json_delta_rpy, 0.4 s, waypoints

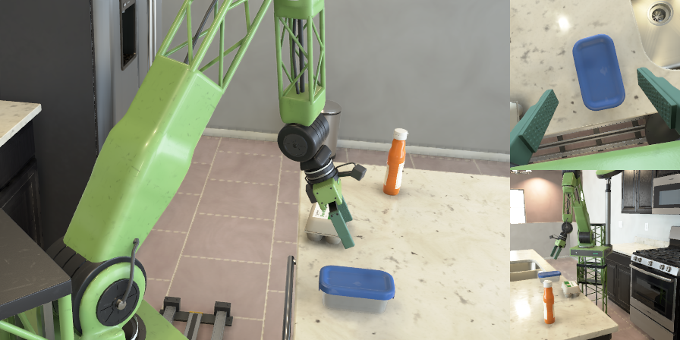R 664 -26 195, 33 -35 -88, -72 -69 0, 104. Base. Camera -353 -825 911, 61 67 -42, 76 -65 6

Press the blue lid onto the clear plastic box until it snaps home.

{"done": true}
